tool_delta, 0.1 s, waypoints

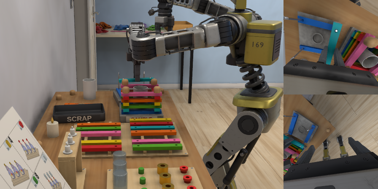R 109 266 1834, 0 100 0, 50 0 87, 110. L -19 395 1625, 0 100 -1, 22 -1 -98, 21. Base. Camera 509, 0 28 96, 100 -1 0

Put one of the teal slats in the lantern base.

R500500500 L500500532501500500479 B500500499
